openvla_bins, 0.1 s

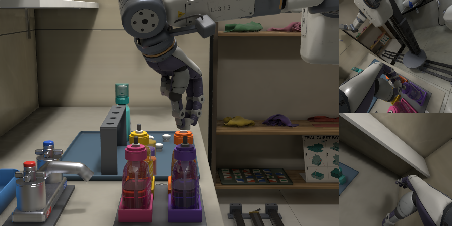R -28 -357 1735, 0 98 19, -99 -3 16, 96, tips 15 -12 123, 21 106 124, 4 106 125, -13 107 122, -28 104 102. L 27 10 942, 2 98 22, -51 20 -84, 13, tips 16 -33 124, 25 -61 125, 7 -62 125, -10 -43 56, -22 -42 51. Base. Camera 377, 0 -98 -19

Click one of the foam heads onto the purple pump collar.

128 128 128 128 128 128 255 128 128 128 128 128 128 128 128 128 128 128 128 128 128 128 128 129 128 128 121 127 0 128 128 128 128 128 128 128 128 128 128 128 128 128 128 128 128 128 128
